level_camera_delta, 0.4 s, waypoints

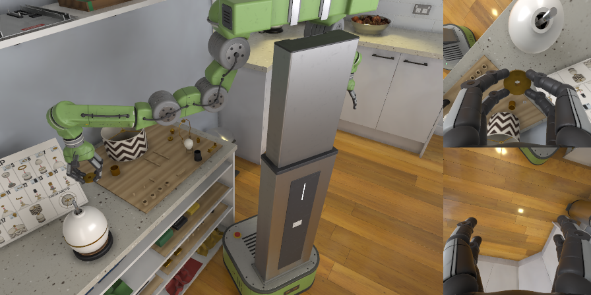R 621 834 1455, 0 100 0, -94 0 34, 126, tips 18 -74 147, 18 74 147, -18 74 147, -18 -74 147. L -486 726 792, 1 100 1, -97 1 -23, 25, tips 19 21 145, 18 -20 146, -18 -20 145, -18 22 146. Base. Camera 1734, -2 61 79, 100 3 0

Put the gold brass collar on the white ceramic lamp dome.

R500500500500499499500i500500500m500500500r500500500 L479477419499484501485t500494498i501509497m501508498r501490496 B500500500
